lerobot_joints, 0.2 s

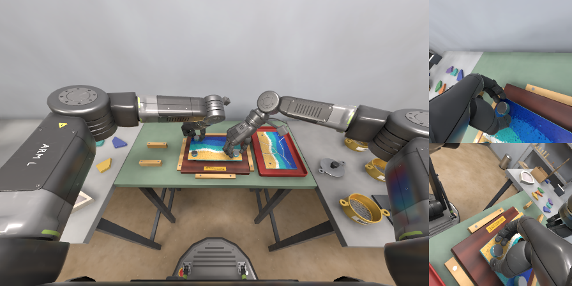R joints 92 37 -99 89 125 -64 -69, 447 -89 68, 0 0 -100, -35 94 1, 32, tips 15 23 125, 23 70 126, 7 70 125, -10 40 66, -21 39 60. L joints 96 13 -105 85 65 -98 126, 536 77 68, 0 0 -100, -60 -80 0, 31, tips 15 -24 124, 24 -70 125, 6 -70 125, -10 -40 66, -21 -39 60. Torso joints 297. Base. Head 0 46. Camera 93 -1 525, 66 0 -75, 0 -100 0
{"right_j1.pos": 91.7, "right_j2.pos": 37.0, "right_j3.pos": -98.6, "right_j4.pos": 88.9, "right_j5.pos": 124.8, "right_j6.pos": -64.2, "right_j7.pos": -69.4, "right_grip.pos": 33, "right_thumb_x.pos": 15.0, "right_thumb_y.pos": 23.4, "right_thumb_z.pos": 124.5, "right_index_x.pos": 23.5, "right_index_y.pos": 70.1, "right_index_z.pos": 125.7, "right_middle_x.pos": 6.7, "right_middle_y.pos": 69.9, "right_middle_z.pos": 125.2, "right_ring_x.pos": -9.8, "right_ring_y.pos": 40.4, "right_ring_z.pos": 65.9, "right_little_x.pos": -21.3, "right_little_y.pos": 39.1, "right_little_z.pos": 59.7, "left_j1.pos": 96.2, "left_j2.pos": 12.8, "left_j3.pos": -104.9, "left_j4.pos": 85.3, "left_j5.pos": 64.9, "left_j6.pos": -98.0, "left_j7.pos": 125.9, "left_grip.pos": 32, "left_thumb_x.pos": 15.0, "left_thumb_y.pos": -23.7, "left_thumb_z.pos": 124.5, "left_index_x.pos": 24.0, "left_index_y.pos": -69.5, "left_index_z.pos": 125.4, "left_middle_x.pos": 6.0, "left_middle_y.pos": -69.8, "left_middle_z.pos": 125.3, "left_ring_x.pos": -9.7, "left_ring_y.pos": -40.0, "left_ring_z.pos": 66.0, "left_little_x.pos": -21.3, "left_little_y.pos": -38.9, "left_little_z.pos": 59.8, "t1.pos": 296.8, "forward.pos": 0.0, "left.pos": 0.0, "turn_left.pos": 0.0, "pan.pos": 0.0, "tilt.pos": 46.2}

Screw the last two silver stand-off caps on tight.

{"right_j1.pos": 91.8, "right_j2.pos": 36.9, "right_j3.pos": -98.7, "right_j4.pos": 88.8, "right_j5.pos": 124.7, "right_j6.pos": -64.4, "right_j7.pos": -69.6, "right_grip.pos": 33, "right_thumb_x.pos": 15.0, "right_thumb_y.pos": 23.5, "right_thumb_z.pos": 124.5, "right_index_x.pos": 23.5, "right_index_y.pos": 70.0, "right_index_z.pos": 125.8, "right_middle_x.pos": 6.7, "right_middle_y.pos": 70.0, "right_middle_z.pos": 125.2, "right_ring_x.pos": -9.9, "right_ring_y.pos": 40.5, "right_ring_z.pos": 66.0, "right_little_x.pos": -21.0, "right_little_y.pos": 39.1, "right_little_z.pos": 59.8, "left_j1.pos": 96.2, "left_j2.pos": 12.8, "left_j3.pos": -104.9, "left_j4.pos": 85.5, "left_j5.pos": 65.0, "left_j6.pos": -98.3, "left_j7.pos": 126.3, "left_grip.pos": 32, "left_thumb_x.pos": 14.8, "left_thumb_y.pos": -23.6, "left_thumb_z.pos": 124.5, "left_index_x.pos": 24.0, "left_index_y.pos": -69.6, "left_index_z.pos": 125.4, "left_middle_x.pos": 6.0, "left_middle_y.pos": -69.8, "left_middle_z.pos": 125.2, "left_ring_x.pos": -9.7, "left_ring_y.pos": -39.9, "left_ring_z.pos": 66.1, "left_little_x.pos": -20.6, "left_little_y.pos": -38.9, "left_little_z.pos": 59.2, "t1.pos": 296.9, "forward.pos": -0.1, "left.pos": 0.0, "turn_left.pos": 0.0, "pan.pos": 0.0, "tilt.pos": 46.2}
